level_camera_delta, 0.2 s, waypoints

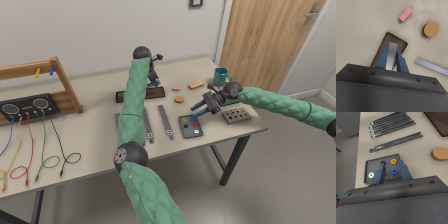R 122 683 650, -83 54 -15, -18 0 98, 38. L -84 658 859, 22 95 22, 42 11 -90, 23. Camera 744, -1 72 69, 100 2 0

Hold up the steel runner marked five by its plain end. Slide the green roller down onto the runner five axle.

R500500500 L493514509501518502477
